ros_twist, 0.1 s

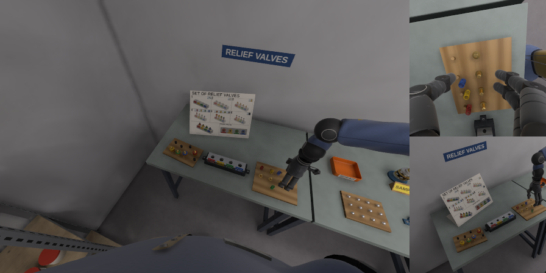R 524 -383 73, 1 0 -100, -90 43 0, 83, tips 0 -59 177, 15 47 178, -15 46 178. Base. Camera 132 0 831, 64 8 -77, 12 -99 -1

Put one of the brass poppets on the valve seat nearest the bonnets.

twist: {linear: {x: -0.029, y: -0.089, z: -0.009}, angular: {x: 0.00, y: 0.00, z: 0.00}}
gripper: {position: 0.064}
thumb: {thumb_x: 0.000, thumb_y: 0.027, thumb_z: 0.000}
index: {index_x: 0.000, index_y: -0.035, index_z: 0.000}
middle: {middle_x: 0.000, middle_y: -0.034, middle_z: 0.000}
cmd_vel: {linear: {x: 0.000, y: 0.000}, angular: {z: 0.00}}
